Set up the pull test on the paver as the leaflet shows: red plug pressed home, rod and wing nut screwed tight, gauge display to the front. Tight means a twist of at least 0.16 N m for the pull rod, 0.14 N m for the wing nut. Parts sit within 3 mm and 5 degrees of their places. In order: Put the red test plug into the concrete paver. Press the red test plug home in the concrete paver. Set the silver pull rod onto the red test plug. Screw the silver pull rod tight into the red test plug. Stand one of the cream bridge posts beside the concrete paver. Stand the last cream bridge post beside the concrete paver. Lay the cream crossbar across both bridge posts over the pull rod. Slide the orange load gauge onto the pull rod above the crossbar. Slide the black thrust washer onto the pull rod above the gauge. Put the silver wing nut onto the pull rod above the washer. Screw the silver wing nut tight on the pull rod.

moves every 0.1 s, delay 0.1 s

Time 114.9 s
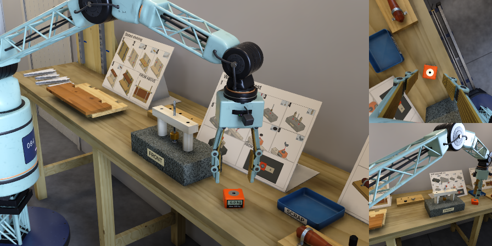C523 R538664548499600501400499495086e442551608

R500500500
hold
R500502500
R500510500
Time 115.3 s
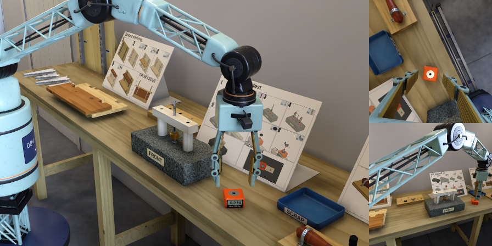C523 R538665547500600500400500495086e442550608

R500519501
R500525502
R500524502
R500520501
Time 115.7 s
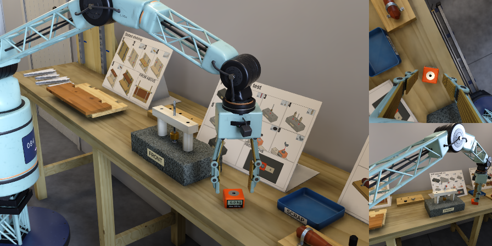C523 R538674548500600500400500495086e443554608

R500516500
R500511500
R500508500
R500504500
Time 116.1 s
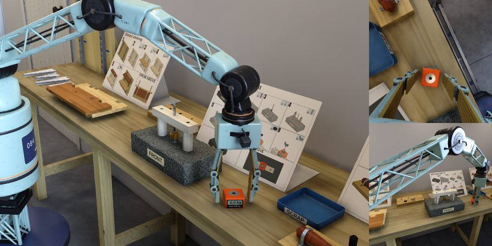C523 R538680548500600500400500495086e444556607

hold
hold
R500499500500499500460
R500500500500499500460
